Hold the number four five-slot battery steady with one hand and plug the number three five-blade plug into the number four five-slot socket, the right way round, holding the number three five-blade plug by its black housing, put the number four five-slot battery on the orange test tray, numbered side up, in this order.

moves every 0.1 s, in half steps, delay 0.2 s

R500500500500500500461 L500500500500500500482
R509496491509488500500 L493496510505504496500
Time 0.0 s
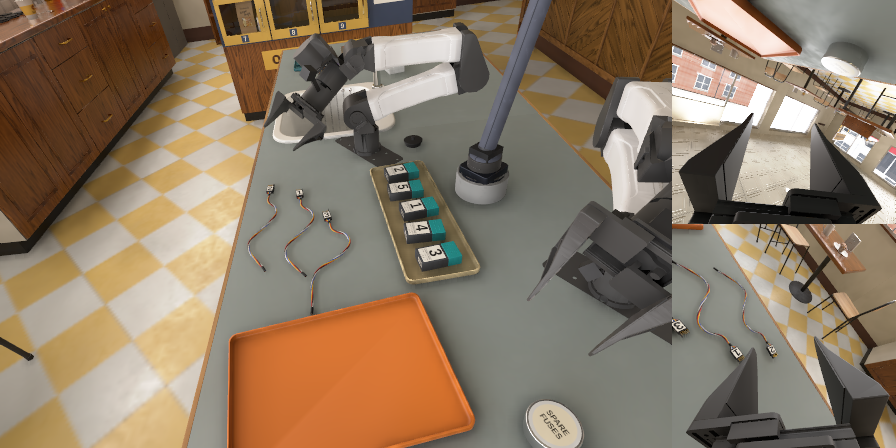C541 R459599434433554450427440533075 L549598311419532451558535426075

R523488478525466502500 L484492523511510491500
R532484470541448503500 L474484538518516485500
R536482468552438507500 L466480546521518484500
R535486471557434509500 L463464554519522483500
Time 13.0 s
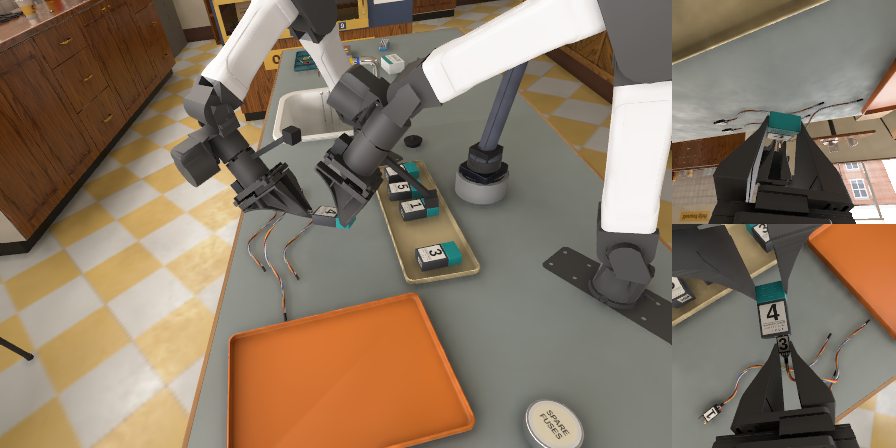C541 R477609386553580471471484405015 L492612380442581506473487405038

R555476495496490477500 L416426538521502545500
R536484497495492485500 L442452527514502531500
R517492499495492494500 L465474516508500518500
R499498503496494500500 L489492505503500507500
R486504502495496504500 L506506495499498498500
R476508505495498509500 L522514490496498491500
R477508504 L525516487
R477508504 L525516487
hold
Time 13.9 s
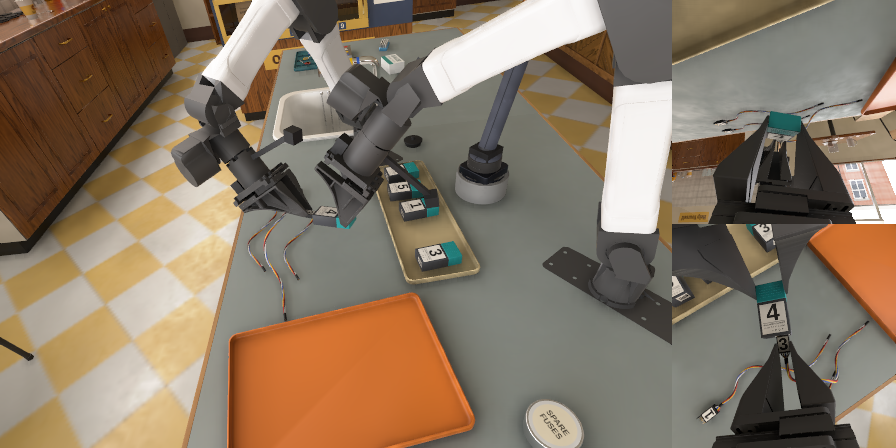C541 R476610387551581470471483406015 L493612380443582505472486405038

hold
hold
R488502503498498505516 L510502498498500496500
R495496504499500503500 L494490507502500504500
R497496503498500501500 L492488506
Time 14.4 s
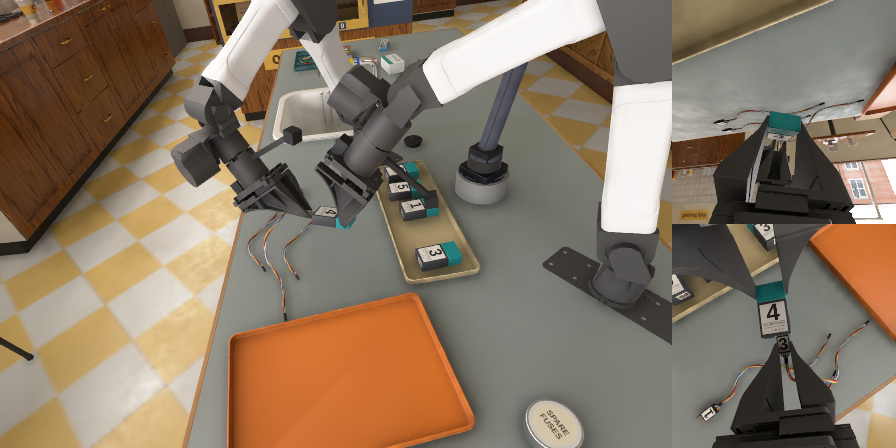C541 R475610387551581470471483406015 L493612380442581505472486405038

R495496504
R490492507 L498494501
R486488508501500502500 L501496493501498502500
R482480508 L503490468503496503500
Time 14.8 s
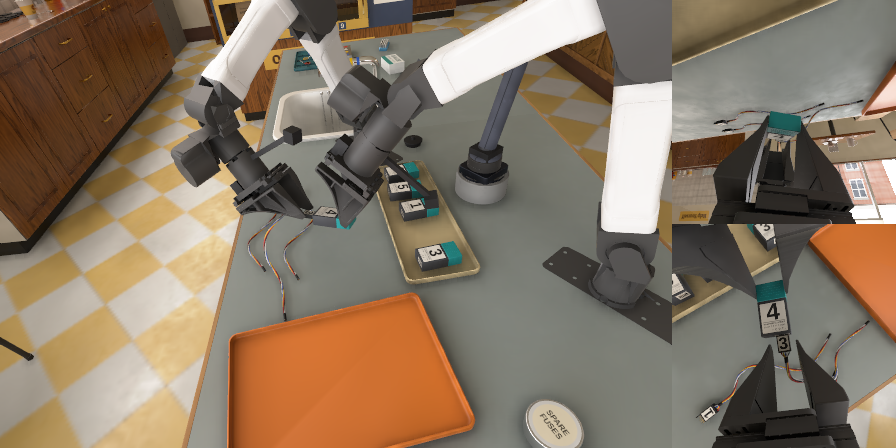C541 R476610387551580470471483406031 L493613380442582505472486405038

R477472508499498503500 L503480439509494505500
R474466510494498507500 L501470401511488506500
R470462511491500509500 L495466379513486505500
R467462510487500510500 L493472369514484507500
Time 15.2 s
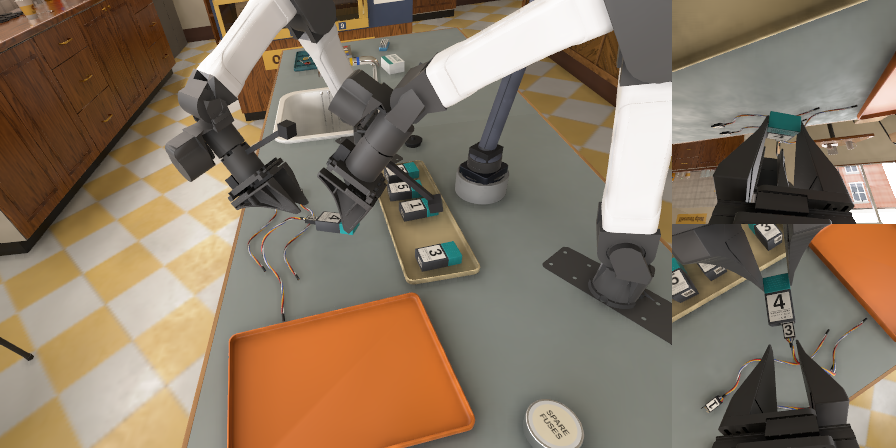C541 R473607388551581470471483406031 L494613375444583505473488404038

R467460509483500510500 L496484366514484507500
R465464505480500514500 L495496364513484505500
R463468501480500514500 L489502366512484503500
R465472501482500513500 L496506366512484501500
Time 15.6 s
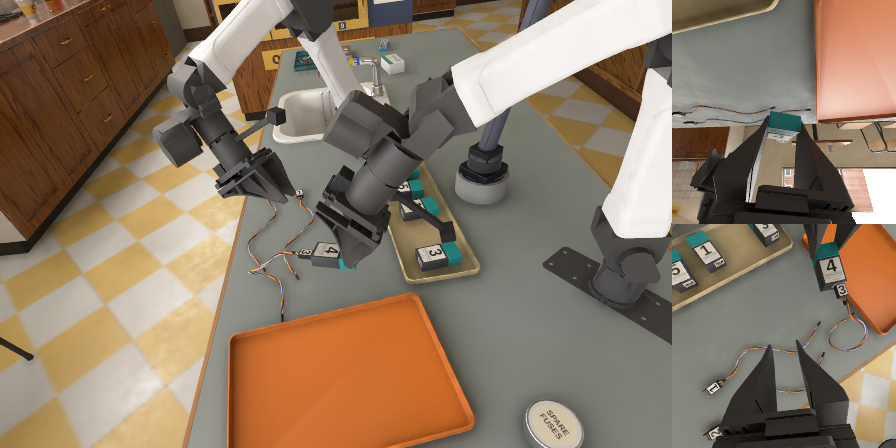C541 R468603390548581466472477407031 L494611351443582506484496401038

R467474500483500512500 L500514370511486499500
R471476500485500511500 L500532394509490500500
R474476501485500511500 L498546424508494503500
R477478502486500508500 L494550454504496505500
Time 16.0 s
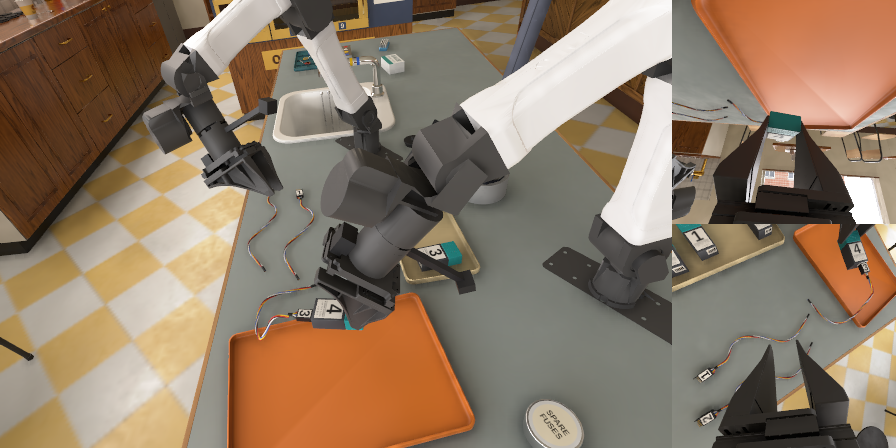C541 R462600391543580459474468409031 L495613327444583505495503400038

R480478500488500508500 L494550478
R481478498488500508500 L495546494
R484480499490500507500 L495542498
R488484499492500506500 L495526498
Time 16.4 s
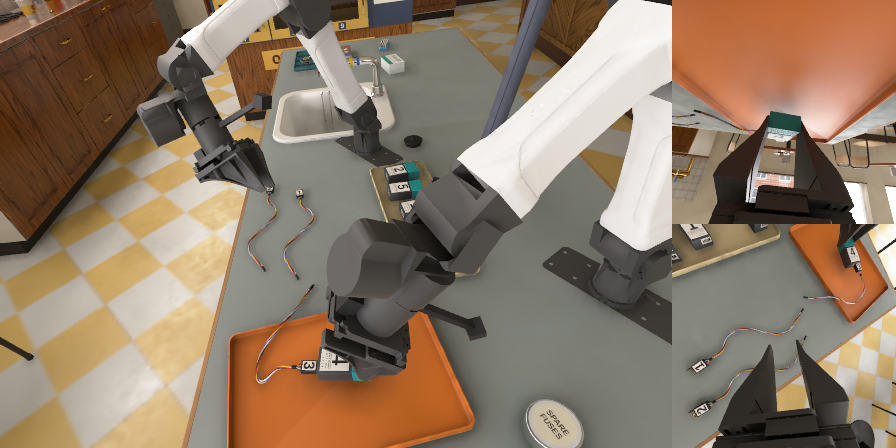C541 R459599392541580455475462411031 L496622316444583505499506400038

hold
R494486496
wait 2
L503506501500500500523
L501500502
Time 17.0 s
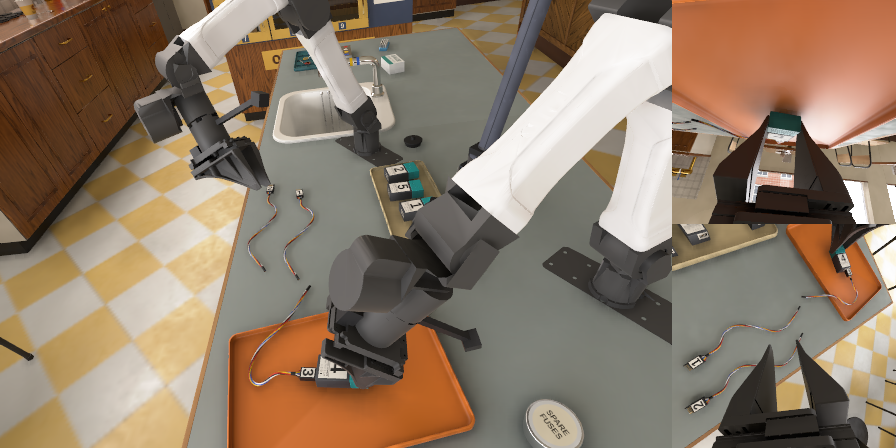C541 R457598392539579454476460412031 L495626316443582505499506400038

hold
L502494499
L505466498499500503500
L511434499
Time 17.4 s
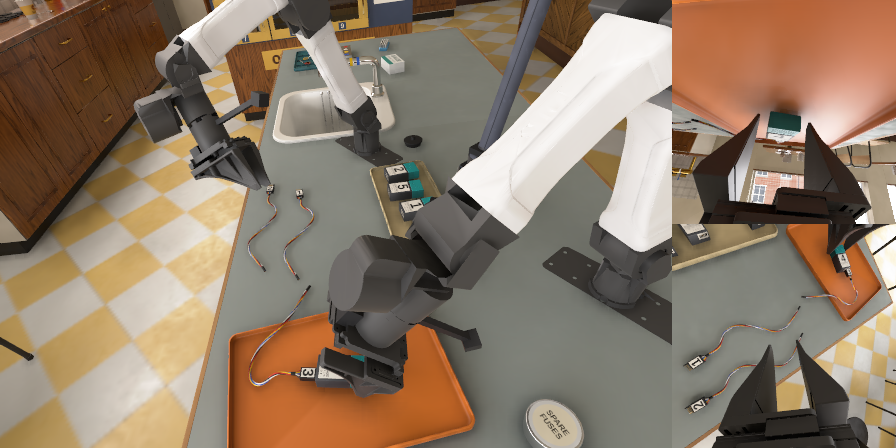C541 R457598392539579453476460412031 L495626316443582506499506400061

L518406501497502493500
L523398498494502483500
L530414497495502474500
L533438500497502469500
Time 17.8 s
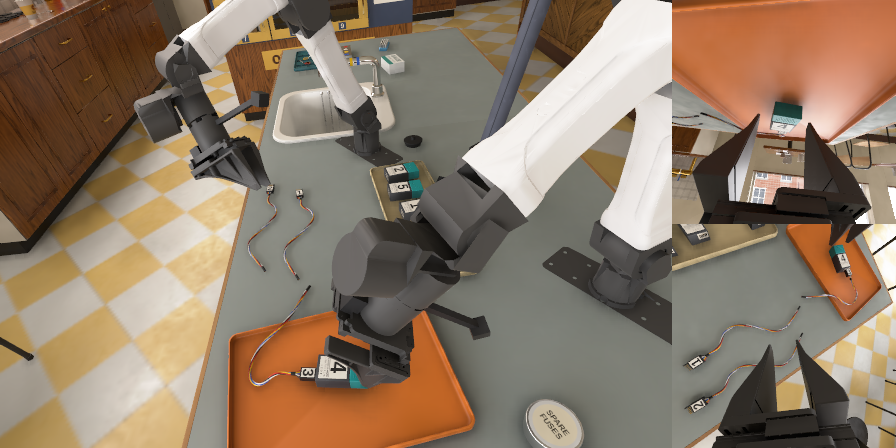C541 R457598392539579453476460412031 L498618317445583506498506400061

L528454503497502470500
L518466501498502477500
L511480499500502485500
hold
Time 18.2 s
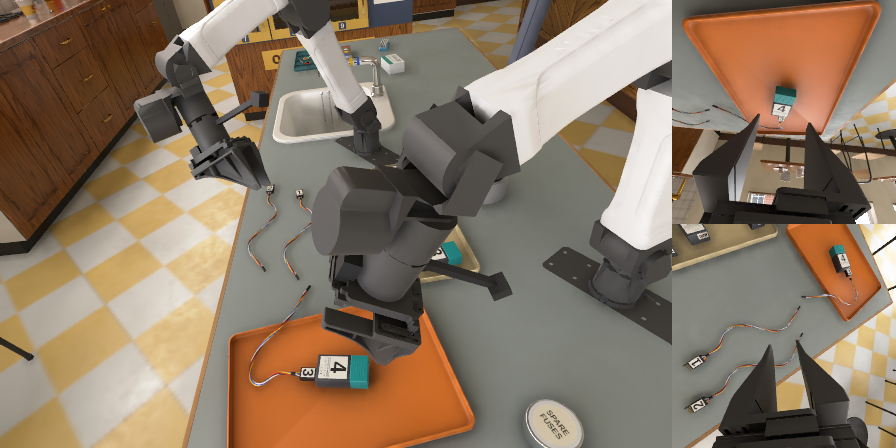C541 R457598392539579453476460412031 L503605316461592504499504400061

hold
hold
hold
hold
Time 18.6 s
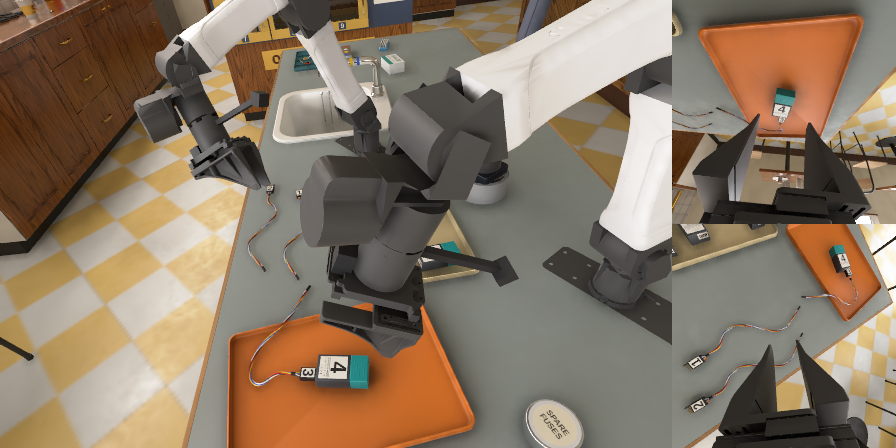C541 R457598392539579453476460412031 L505603317466594505499505400061

hold
hold
hold
hold
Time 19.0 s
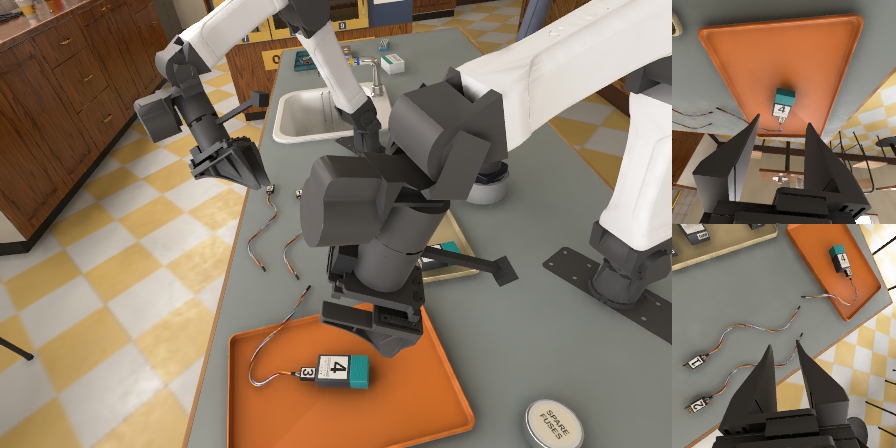C541 R457598392539579453476460412031 L505603317466594505499505400061

hold
hold
hold
hold
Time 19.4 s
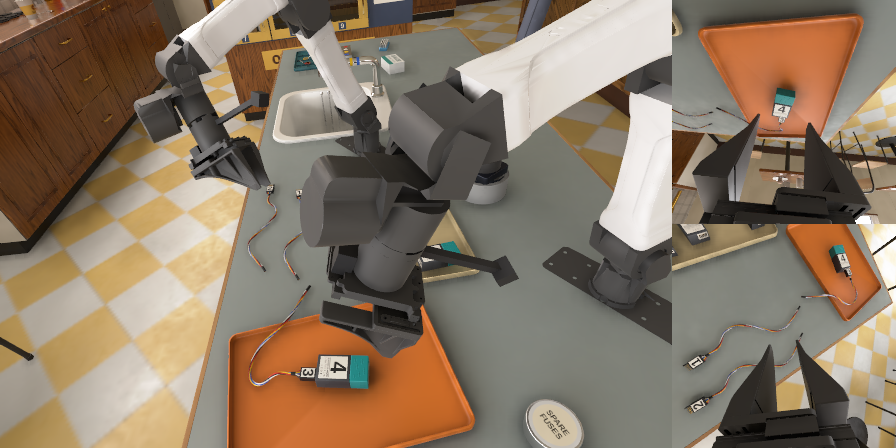C541 R457598392539579453476460412031 L505603317466594505499505400061

done
